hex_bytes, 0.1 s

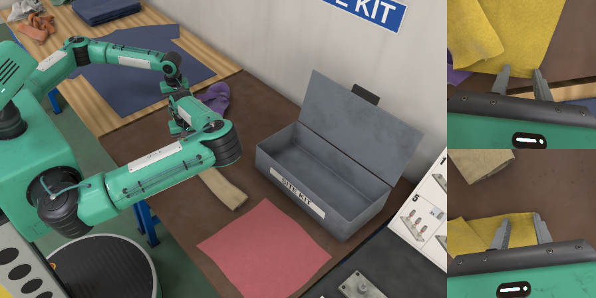R -156 998 996, -1 100 0, -96 -1 -26, 39. L -214 998 1235, 1 100 0, -96 1 -28, 39. Base. Camera 1012, -1 71 70, 100 2 0

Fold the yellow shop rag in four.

800800800800800800AC480180080F800800800ACE800800800
